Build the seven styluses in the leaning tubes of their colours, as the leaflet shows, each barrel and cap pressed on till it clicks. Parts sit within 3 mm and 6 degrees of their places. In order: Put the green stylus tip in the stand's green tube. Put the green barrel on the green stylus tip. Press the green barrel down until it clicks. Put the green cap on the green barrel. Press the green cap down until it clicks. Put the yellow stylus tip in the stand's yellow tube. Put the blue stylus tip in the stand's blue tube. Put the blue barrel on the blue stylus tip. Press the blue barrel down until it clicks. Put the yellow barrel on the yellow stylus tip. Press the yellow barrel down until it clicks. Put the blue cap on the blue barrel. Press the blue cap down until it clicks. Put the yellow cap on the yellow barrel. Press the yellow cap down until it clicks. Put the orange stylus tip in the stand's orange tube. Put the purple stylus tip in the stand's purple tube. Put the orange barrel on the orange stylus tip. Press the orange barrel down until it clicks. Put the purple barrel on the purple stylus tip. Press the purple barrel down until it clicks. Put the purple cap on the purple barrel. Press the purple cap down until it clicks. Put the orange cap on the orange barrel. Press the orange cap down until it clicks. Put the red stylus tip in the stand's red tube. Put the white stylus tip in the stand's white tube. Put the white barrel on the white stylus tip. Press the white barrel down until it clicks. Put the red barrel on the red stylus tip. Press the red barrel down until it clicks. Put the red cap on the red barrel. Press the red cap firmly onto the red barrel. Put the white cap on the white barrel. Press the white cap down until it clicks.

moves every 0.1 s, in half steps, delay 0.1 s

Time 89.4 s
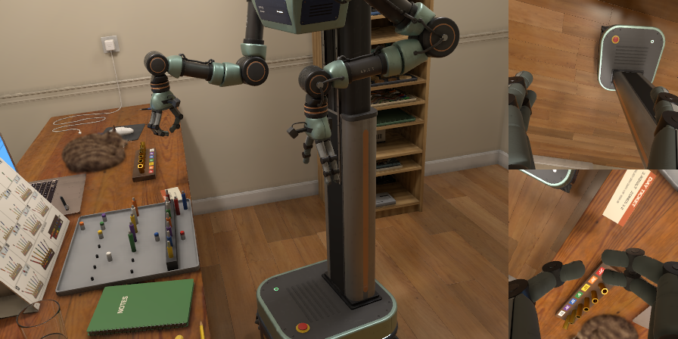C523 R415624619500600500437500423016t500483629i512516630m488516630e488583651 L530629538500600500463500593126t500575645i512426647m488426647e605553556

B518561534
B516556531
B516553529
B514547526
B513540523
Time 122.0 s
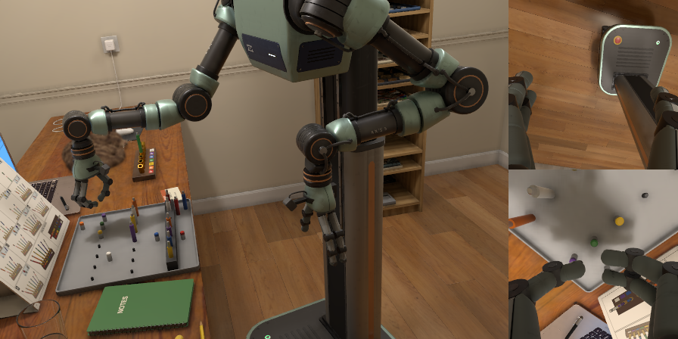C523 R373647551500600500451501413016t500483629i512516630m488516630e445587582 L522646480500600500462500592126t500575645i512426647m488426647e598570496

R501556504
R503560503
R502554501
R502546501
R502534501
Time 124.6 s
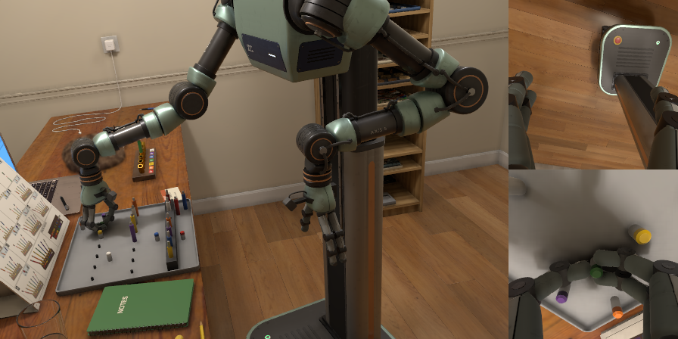C523 R373666551499600500451500413001t500490629i512509631m488507630e443585581 L522646480500600500462500592126t500575645i512426647m488426647e598570496

hold
hold
R501480504
R501460506500498500500
R502438524500486500500m500498499
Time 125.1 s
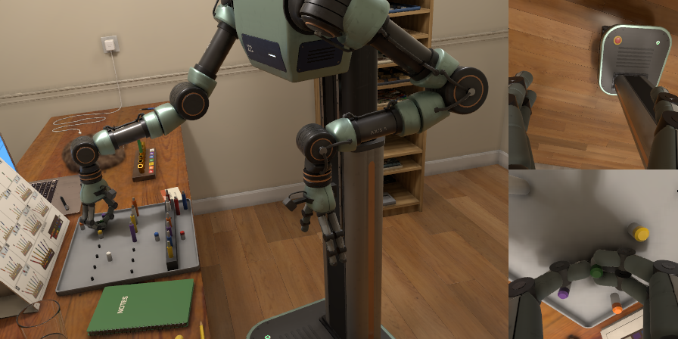C523 R372664552499600500451500413001t500490629i512509631m488507630e444586582 L522646480500600500462500592126t500575645i512426647m488426647e598570496

R504426544500474498500t500503498i500496498
R506428568498468499500m500498499
R506438587498464499500t500504498
R506450595500462498500m500498499
R505456598500462498500
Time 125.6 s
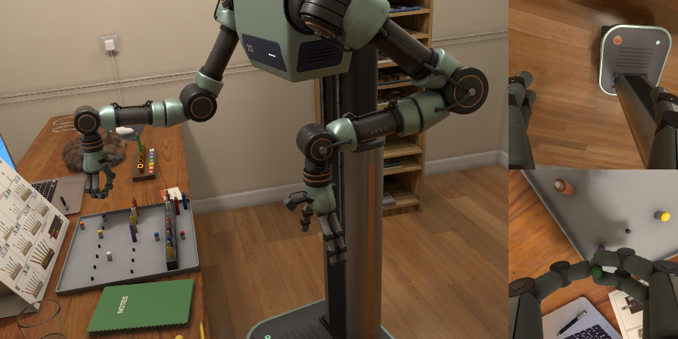C523 R373646568500600499476499403000t500490629i512508630m488507630e448591594 L522646480500600500462500592126t500575645i512426647m488426647e598570496

R505462600500462498500i500496498m500497499
R506466595500462498500
R506470595500462498500m500498499
R506472595498462499500t500502499i500497499
R506474595498464499500
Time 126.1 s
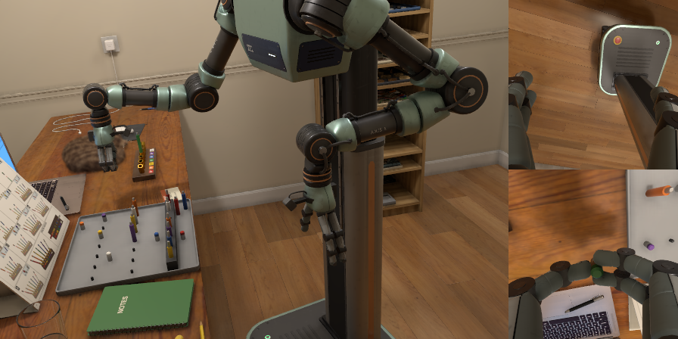C523 R374637594501600498512498401000t500491629i512508631m488506630e448590617 L522646480500600500462500592126t500575645i512426647m488426647e597570496

R506476595498462499500m500499500
R504476596498462499500
R506478593500464498500
R506480593500464500500
R506480595498462500500
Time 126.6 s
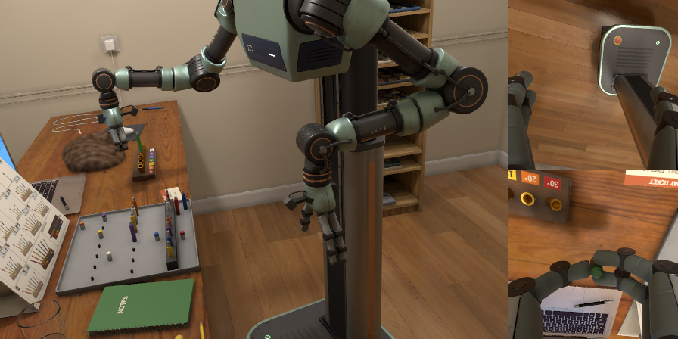C523 R375631620503600498545496411000t500490629i512508631m488506630e449580641 L522646480500600500462500592126t500575645i512426647m488426647e597570496

R505478600498462500500
R504478602498462499500
R504480604498462499500
R504480604498464500500
R504480604498464500500
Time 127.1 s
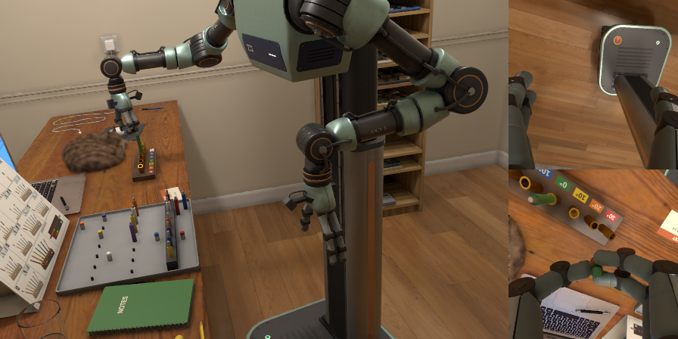C523 R376627648505600497573494432000t500490629i512508631m488506630e452564658 L522646480500600500462500592126t500575645i512426647m488426647e598570496

R504482594498468500500
R503488573500476500500
R502490551500484502500
R501494522
R503496505502498500500
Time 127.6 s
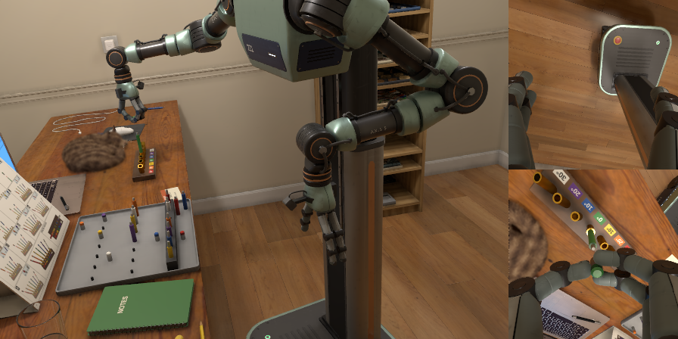C523 R376623668505600496587494451000t500490629i512508631m488506630e452553665 L522646480500600500462500592126t500575645i512426647m488426647e598570496

hold
hold
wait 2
R501498496
hold
hold
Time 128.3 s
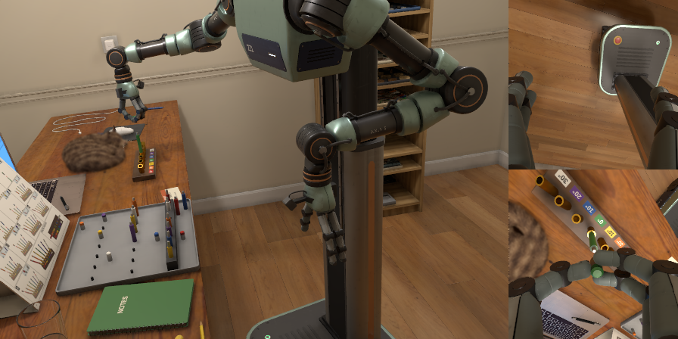C523 R377623668506600497587494451000t500490629i512508631m488506630e452553665 L522646480500600500462500592126t500575645i512426647m488426647e597570496

hold
R501506496
R501516494502500500500
R501524494504500499500
R501528494504500499500
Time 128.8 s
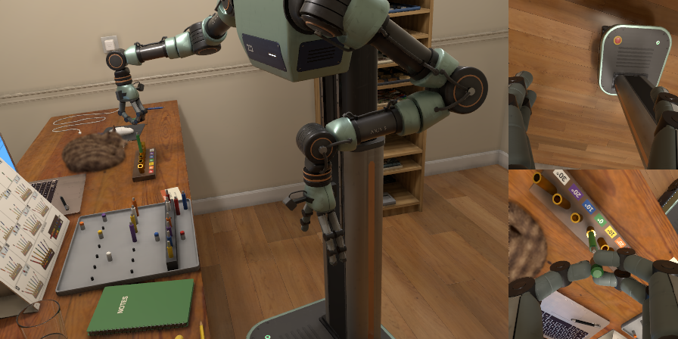C523 R376626667506600498587494451000t500490629i512508631m488506630e452555664 L522646480500600500462500592126t500575645i512426647m488426647e597570496

R501526496
R501522498502500500500
R502516500
R502512500
R502508500
